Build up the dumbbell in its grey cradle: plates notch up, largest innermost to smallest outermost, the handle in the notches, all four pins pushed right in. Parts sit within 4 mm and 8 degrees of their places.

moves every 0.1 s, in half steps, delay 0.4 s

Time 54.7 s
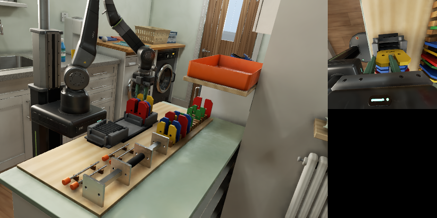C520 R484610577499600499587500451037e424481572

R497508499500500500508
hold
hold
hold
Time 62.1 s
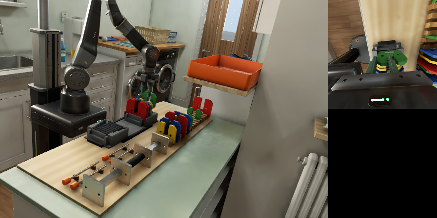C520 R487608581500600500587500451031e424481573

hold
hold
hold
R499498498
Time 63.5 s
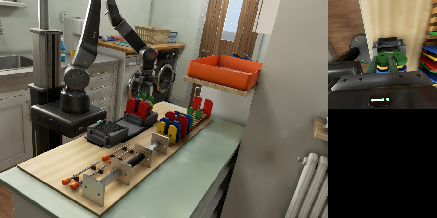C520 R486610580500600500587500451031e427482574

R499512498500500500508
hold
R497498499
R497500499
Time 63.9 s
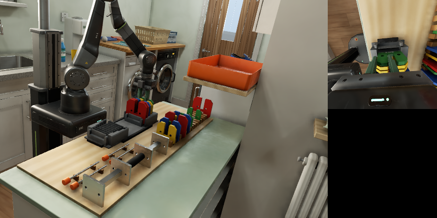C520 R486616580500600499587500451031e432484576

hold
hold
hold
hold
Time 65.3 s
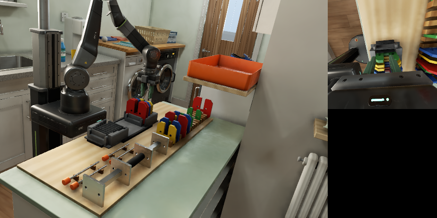C520 R495607583501600498587498451043e431483576

R600500526497500493500
R600500526497500493500
R599500524497500493500
R597504519
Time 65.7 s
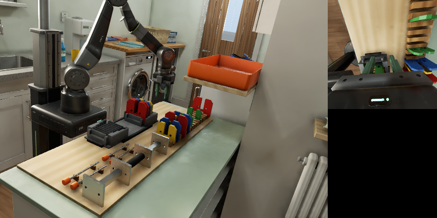C520 R517607588504600497587495451043e446490581

R582514507500500496500
R565524497500500496500
R545526489
R527526487
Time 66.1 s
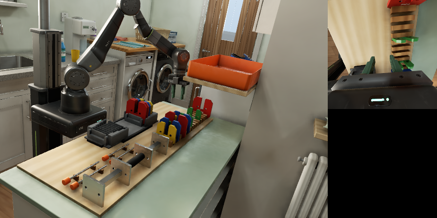C520 R539608594508599494586490451043e460499586

R512518491
R503510497
R499502498
hold
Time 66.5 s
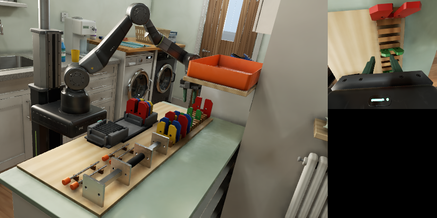C520 R553613593510599494586489451043e470506587

hold
hold
hold
hold
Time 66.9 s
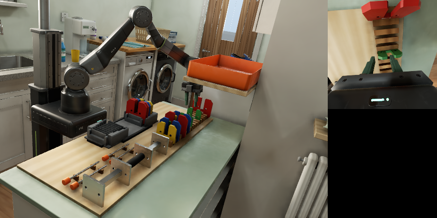C520 R554615592510599494586488451043e471507587

R496498500
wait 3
R497506499499498498500
R499518498
R501528497
R501532497
R501528497
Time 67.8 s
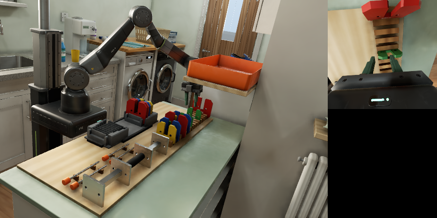C520 R554616592511599494586488451043e471507587

R497520499500500500479
R490510502
R485500506
R489496504
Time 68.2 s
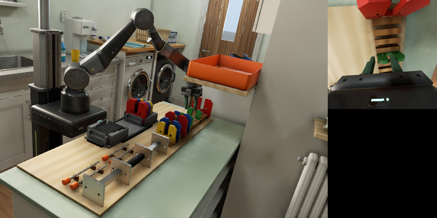C520 R555623592511599494587488452043e474510588

hold
hold
hold
hold
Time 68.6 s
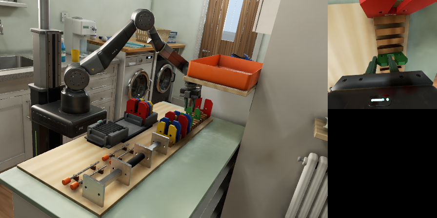C520 R553624593510599494587488452031e474510588

R491482504
R482466509
R467444515500500500500
R453430518501500502500
R435432514501500502500
R419446505501500504500
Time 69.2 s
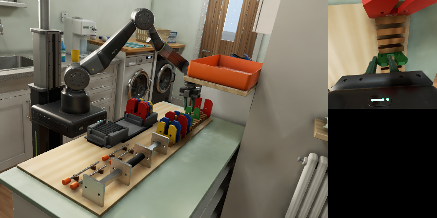C520 R551621594510599494587488451031e471508588

R408464494504500505500
R399480483504500505500
R396490475502500506500
R396494475502500506500
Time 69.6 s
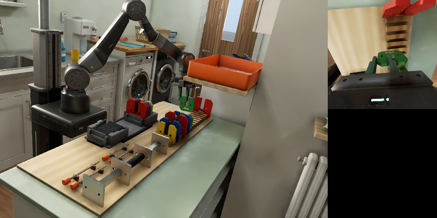C520 R538608597508600495587491451031e458497587

R398496474502500506500
R399496472502500506500
R401498471501500504500
R408500471501500504500
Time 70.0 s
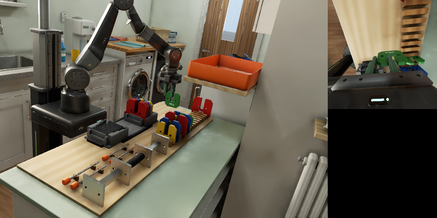C520 R516606593504600498587495451031e443488582

R428504474
R452508475
R477510483
R491508493
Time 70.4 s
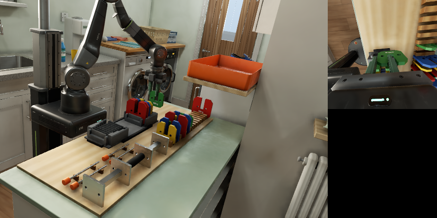C520 R494606587501600500587499451031e429483576

hold
R499498498
hold
hold
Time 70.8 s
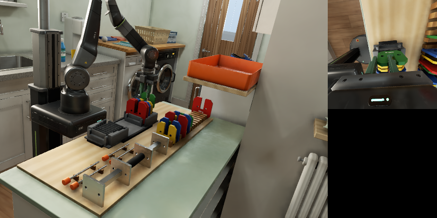C520 R488609584500600500587500451031e426482575

hold
hold
R499498498
hold
R499498498
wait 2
R499504498
R499514496
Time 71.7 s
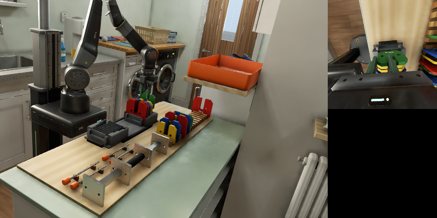C520 R488609583500600500587500451031e426482575

R499522496
R499526498
R497524499
R497522499500500500510
R497512499500500500508
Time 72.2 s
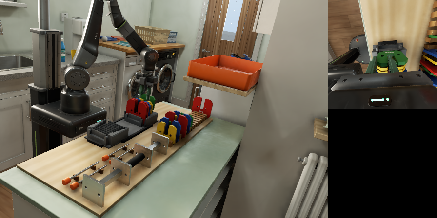C520 R488613583500600500587500451031e429483576

R499502498
hold
hold
hold
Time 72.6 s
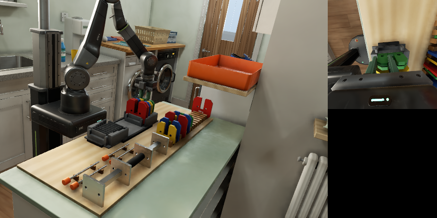C520 R488618583500600500587500451031e434484578

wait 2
R500482500
R502464499500498500522
R506448493500482500500
R513442484500464500500
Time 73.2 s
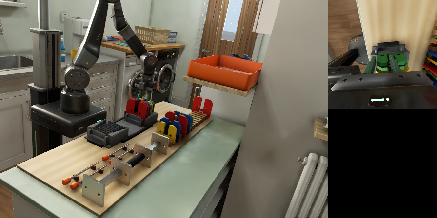C520 R488618583500600500587500451039e434484578

R521458471501444502500
R528478462501426502500
R531494458499416503500
R527498460499414503500
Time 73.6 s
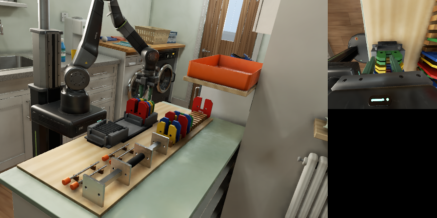C520 R490607582500600500593500464061e426482574

R525500465499416503500
R523500465499416503500
R523500465497414503500
R521498466496414501500
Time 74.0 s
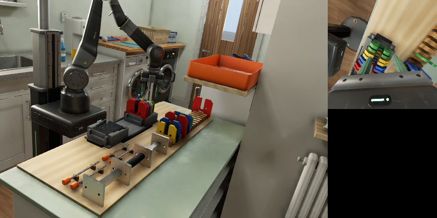C520 R496605573498600499597502524061e430483572

R521498466498416501500
R521500466498416501500
R524500467496414501500
R524498467496414501500
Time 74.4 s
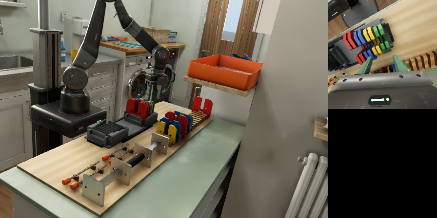C520 R502605566498600496563504578061e434484571

R523498465497414499500
R525498465497414499500
R527498464497414499500
R530500461497414499500
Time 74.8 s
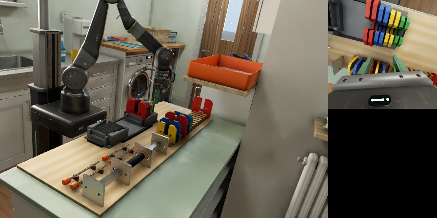C520 R507605558500600494502506600061e438485569

R534500455497414497500
R537502450497420497500
R534502455497446499500
R525506465499476498500
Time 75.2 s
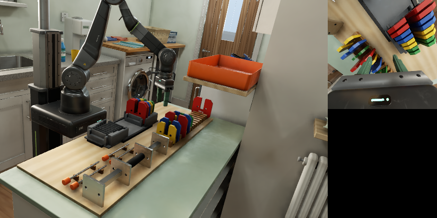C520 R513605550505600494441508580061e441486566

R515506477
R507504489
hold
R497500499
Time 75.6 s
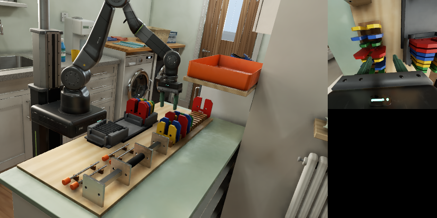C520 R521606541508600495413509549061e447489562

hold
hold
hold
hold
hold
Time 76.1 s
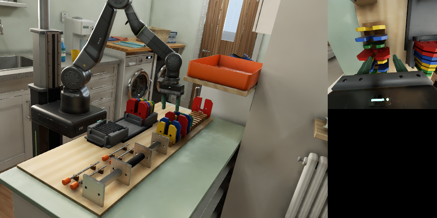C520 R522607539509600495413510549061e448489562

R496496501
hold
R498498501
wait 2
R500510500500498500500
R500524500
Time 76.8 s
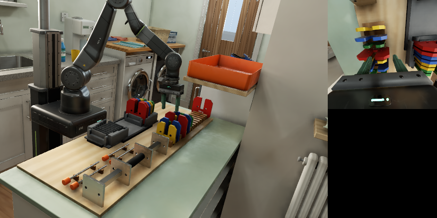C520 R522606539509600495413510549061e448489562

R502534499
R503538497
R501532497
R497524499500500500479
R489512504
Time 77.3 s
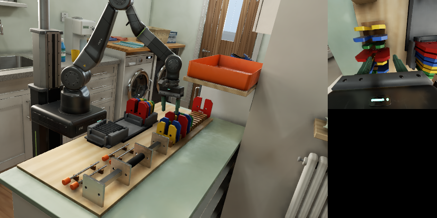C520 R522611539508600495413510548061e451491562

R482502509
hold
R493498503
hold
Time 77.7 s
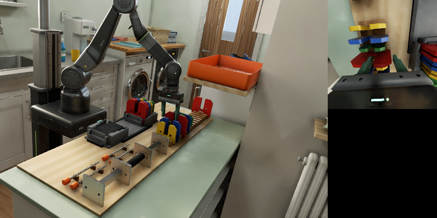C520 R522617539508600495413509548061e455493561

hold
hold
hold
R491484504
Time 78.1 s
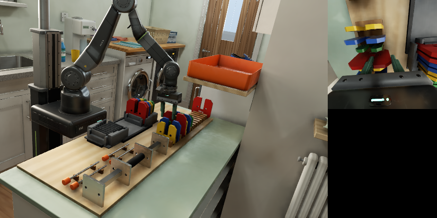C520 R521617540508600495413509548049e454492562

R482466509
R473440514
R462418519499500498500
R455408521
R448410522500500500500
R439416515
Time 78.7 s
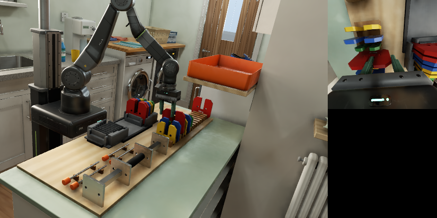C520 R517611542507600496413508548049e448489563

R430424503502500499500
R418440486503500501500
R410460470501500502500
R407478458501500502500
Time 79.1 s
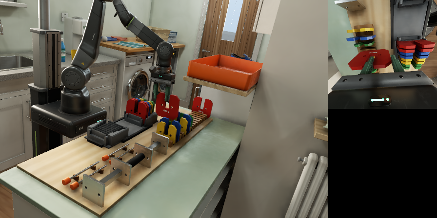C520 R506593547506600496413507548049e428482564

R409488451501500502500
R410492449501500502500
R410494449
R408496449500500500500
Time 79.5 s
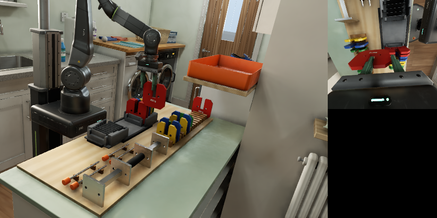C520 R487584542503600498413504548049e408479564

R411498450501500502500
R422506457
R439520468498500501500
R459542481
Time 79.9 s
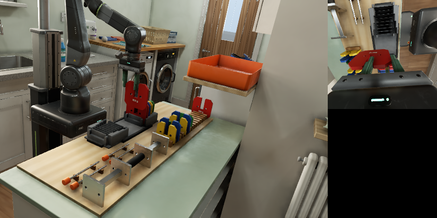C520 R467584531502600500413502548049e394479566

R481558494500500500500
R494556502
R502544506
R502524506
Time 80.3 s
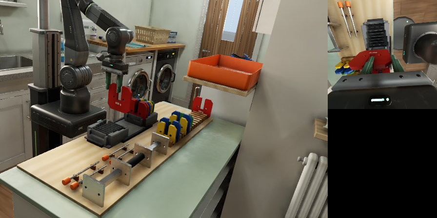C520 R453590524500600500413500549049e391479569

R501510502
hold
hold
hold
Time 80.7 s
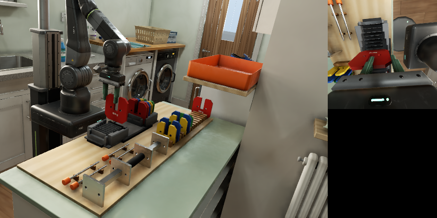C520 R453601524499600501413499549049e399479565

hold
hold
R503496501
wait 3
R500502500499502496500
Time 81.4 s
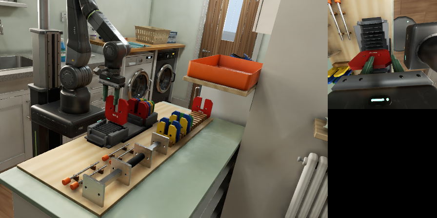C520 R453601524499600501413499549049e400479565

R501510502
R501518502
R500524500497500497500
R500530500
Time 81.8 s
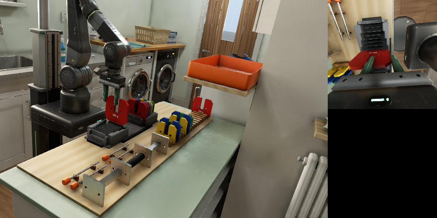C520 R453602525500600500413500549049e401479564

R500534500499500498500
R500530500
R502528499500500500510
R500514500500500500508
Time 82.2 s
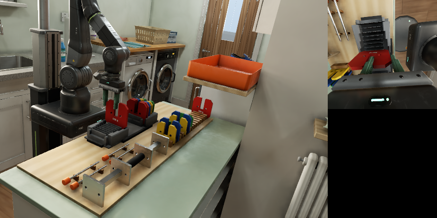C520 R453609525501600499413501549049e407479562

R500500500
hold
hold
hold
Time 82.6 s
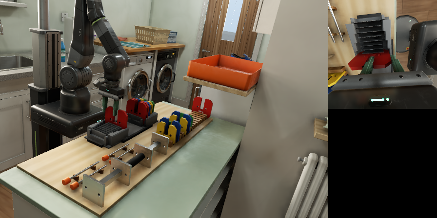C520 R453615525500600500413500549049e414479559

hold
hold
R500482500
R500464500
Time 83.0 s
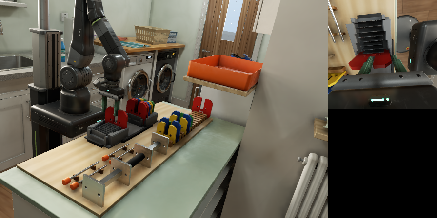C520 R453615525500600500413501549057e414479559

R503452503
R510448509500500500503
R528462524
R550482541
R568494555
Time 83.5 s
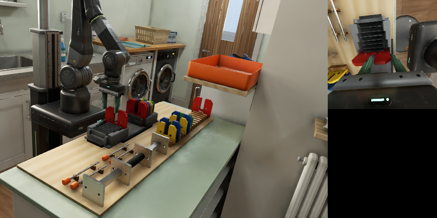C520 R453608525501600499413501549057e406479562

R577498563499500498500
R581500568
R579500568501500497500
R579500568501500497500
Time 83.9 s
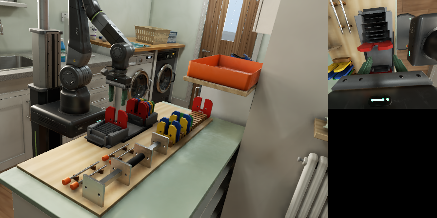C520 R463603533500600499413501549060e405479563

R581500568500500496500
R581502568
R579502568
R579500568499500498500
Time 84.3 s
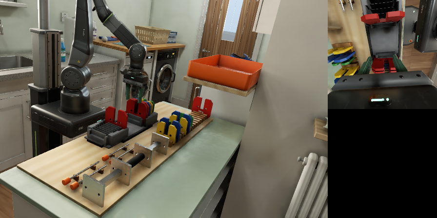C520 R481602548502600498413502549060e416480564

R581500568499500496500
R581500568
R581500566501498497500
R579500566500498496500
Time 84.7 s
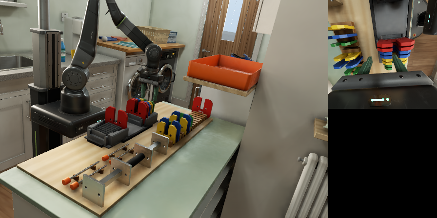C520 R499602563503600497413504549060e429482569

R579500566
R579500566
R579500566499500498500
R579498566499500496500
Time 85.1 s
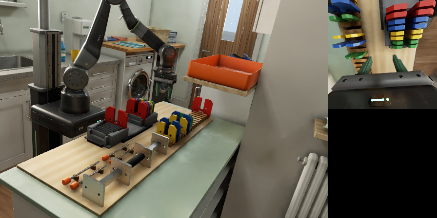C520 R517603578505600497413506549060e442487576

R577498567
R576498565500500496500
R579498566
R578498565
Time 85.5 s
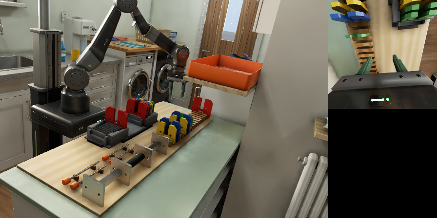C520 R536603593506600495413508549060e455495584

R575500563499500498500
R564502557
R551504545
R531508527
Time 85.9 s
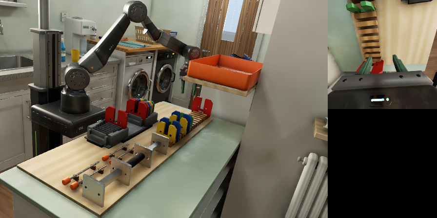C520 R553603608507600495413509549060e467505592

R513512512
R501512504
R497508499
R497504499
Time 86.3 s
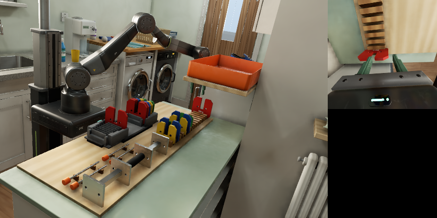C520 R566604617508600495413509549060e476516599

R499500498
hold
hold
hold
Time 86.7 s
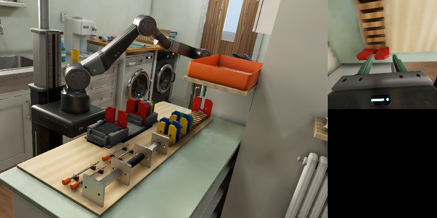C520 R566606618508600495413510549060e477517599

hold
R496496500
R493496498
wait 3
R499510498
